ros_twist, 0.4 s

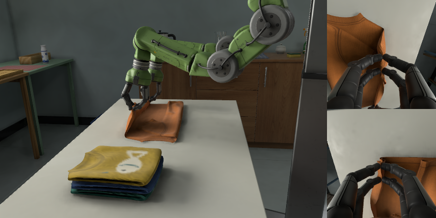R 590 -90 43, 21 8 -98, -91 -35 -22, 0, tips 18 -9 144, 18 7 143, -18 7 144, -18 -8 144. L 499 187 95, 21 8 -98, 91 35 22, 0, tips 19 9 145, 18 -5 142, -18 -8 144, -18 8 144. Base. Camera -69 1048 413, 43 -85 -31, -89 -45 -3

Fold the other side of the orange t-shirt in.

right_twist: {linear: {x: -0.034, y: -0.013, z: 0.000}, angular: {x: 0.09, y: -0.24, z: 0.00}}
right_gripper: {position: 0.000}
right_thumb: {thumb_x: 0.000, thumb_y: 0.000, thumb_z: 0.000}
right_index: {index_x: 0.000, index_y: 0.000, index_z: 0.000}
right_middle: {middle_x: 0.000, middle_y: 0.000, middle_z: 0.000}
right_ring: {ring_x: 0.000, ring_y: 0.000, ring_z: 0.000}
left_twist: {linear: {x: -0.094, y: -0.036, z: -0.009}, angular: {x: 0.09, y: -0.25, z: 0.00}}
left_gripper: {position: 0.000}
left_thumb: {thumb_x: 0.000, thumb_y: 0.000, thumb_z: 0.000}
left_index: {index_x: 0.000, index_y: 0.000, index_z: 0.000}
left_middle: {middle_x: 0.000, middle_y: 0.000, middle_z: 0.000}
left_ring: {ring_x: 0.000, ring_y: -0.002, ring_z: -0.002}
cmd_vel: {linear: {x: 0.000, y: 0.000}, angular: {z: 0.000}}
